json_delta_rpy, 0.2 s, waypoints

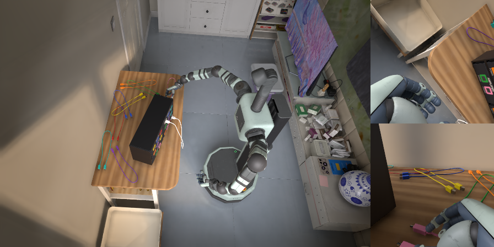R 565 -441 46, 22 72 -66, 95 -30 -1, 13, tips 13 22 105, 13 57 105, 5 37 62, -8 34 55. L 416 305 220, 28 -94 -19, -43 -30 85, 24, tips 12 -21 104, 18 -58 106, 3 -57 105, -10 -58 102. Base. Camera 637 867 1658, -10 -54 -83, -99 9 5

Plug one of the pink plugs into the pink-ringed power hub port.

{"right": {"position": {"x": 4.6, "y": 15.3, "z": -15.0}, "rotation": {"roll": 0.0, "pitch": 0.0, "yaw": -0.5}, "thumb": {"thumb_x": 0.3, "thumb_y": 0.0, "thumb_z": -0.3}, "index": {"index_x": 0.0, "index_y": -0.3, "index_z": 0.0}, "middle": {"middle_x": -0.1, "middle_y": 0.2, "middle_z": -0.5}, "ring": {"ring_x": 0.0, "ring_y": 0.0, "ring_z": 0.1}}, "left": {"position": {"x": 0.2, "y": -0.1, "z": -0.1}, "rotation": {"roll": -0.1, "pitch": 0.0, "yaw": 0.0}, "thumb": {"thumb_x": 0.1, "thumb_y": 0.3, "thumb_z": 0.0}, "index": {"index_x": 0.0, "index_y": 0.1, "index_z": 0.0}, "middle": {"middle_x": 0.0, "middle_y": -0.2, "middle_z": 0.1}, "ring": {"ring_x": 0.0, "ring_y": 0.1, "ring_z": 0.0}}, "base": {"forward": 0.1, "left": -0.1, "turn_left": 0.0}}
